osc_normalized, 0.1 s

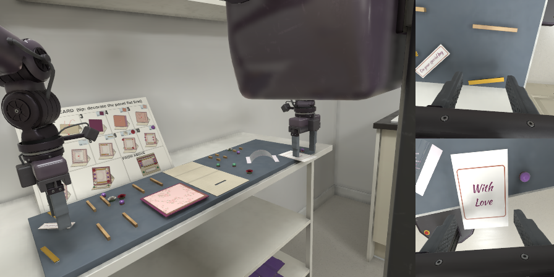R 297 -398 944, 0 0 -100, -13 -99 0, 80. L 401 335 986, 0 0 -100, -100 0 0, 60. Base. Camera -128 386 1221, 75 -62 -24, -65 -75 -8

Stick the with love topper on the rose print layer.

[-0.003, 0.000, -0.028, 0.000, 0.000, 0.000, -0.45, 0.000, 0.000, 0.000, 0.000, 0.000, 0.000, -0.09, 0.000, 0.000, 0.000]
